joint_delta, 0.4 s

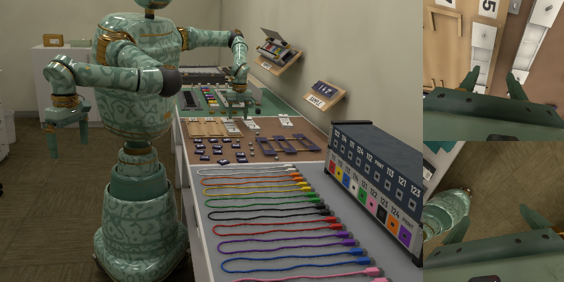R joints 87 19 90 120 55 122 -1, 159 -580 159, 0 0 -100, 0 -100 0, 110. L joints 101 57 -116 126 100 -83 33, 380 249 61, 0 1 -100, 88 48 0, 59. Torso joints 304. Base. Camera 899 -1367 557, -35 87 -34, 92 38 3

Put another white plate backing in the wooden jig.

L497547533343570501250500 B500500500
